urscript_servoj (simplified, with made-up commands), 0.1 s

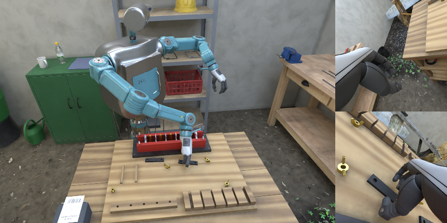R joints 82 8 -117 67 57 -80 130, 544 -137 880, 0 0 -100, 56 -83 0, 28, tips 16 17 108, 16 76 108, 6 43 74. L joints 48 80 -51 131 52 -66 54, 421 331 1056, 0 0 -100, -100 0 0, 23, tips 15 -28 124, 22 -66 125, 5 -66 125. Torso joints 395. Base. Camera 1002 -763 1716, -57 60 -56, 74 67 -3
right: servoj([1.4255, 0.1399, -2.0435, 1.1762, 0.9880, -1.4045, 2.2722])
right: rq_move(180)
right: set_thumb([0.016, 0.017, 0.108])
right: set_index([0.016, 0.076, 0.108])
right: set_middle([0.006, 0.043, 0.074])
left: servoj([0.8451, 1.3982, -0.8856, 2.2790, 0.9031, -1.1588, 0.9399])
left: rq_move(193)
left: set_thumb([0.015, -0.028, 0.124])
left: set_index([0.022, -0.066, 0.125])
left: set_middle([0.005, -0.066, 0.125])
set_torso([0.395])
set_base([0.000, 0.000, 0.0000])

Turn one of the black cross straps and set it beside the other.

right: servoj([1.4013, 0.1209, -2.0545, 1.1327, 0.9862, -1.3846, 2.2746])
right: rq_move(192)
right: set_thumb([0.017, 0.019, 0.106])
right: set_index([0.017, 0.071, 0.108])
right: set_middle([0.007, 0.043, 0.074])
left: rq_move(192)
left: set_thumb([0.015, -0.028, 0.125])
left: set_middle([0.005, -0.067, 0.125])
set_base([0.000, 0.000, -0.0002])
